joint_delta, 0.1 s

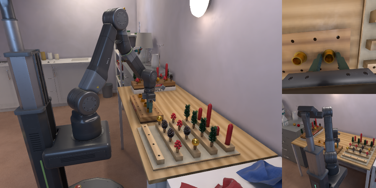R joints -33 38 103 0 39 33, 440 171 64, 0 0 -100, 0 -100 0, 42. Torso joints 410. Base. Camera 163 -826 550, 20 92 -35, 97 -22 -1

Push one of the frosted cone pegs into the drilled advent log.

R502475495500529498500 B500500500
